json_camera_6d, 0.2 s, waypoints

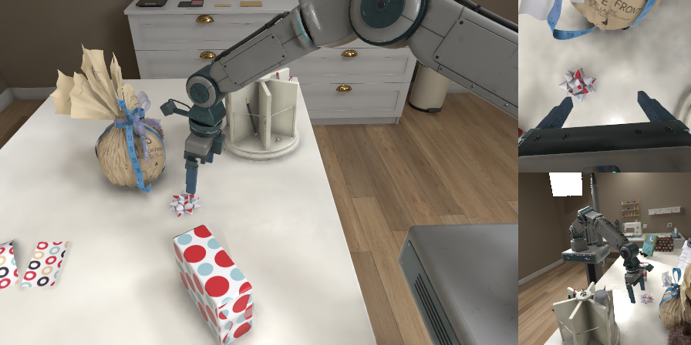R -137 0 850, -18 75 64, 22 -60 77, 110. Camera 1348, 0 -79 -62
{"arm": {"position": [-0.137, 0.000, 0.850], "rotation": [-0.959, -0.278, 0.059, 0.221, -0.599, 0.770], "gripper": 0.110}}

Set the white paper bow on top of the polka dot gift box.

{"arm": {"position": [-0.150, 0.014, 0.832], "rotation": [-0.946, -0.308, 0.099, 0.272, -0.591, 0.760], "gripper": 0.110}}
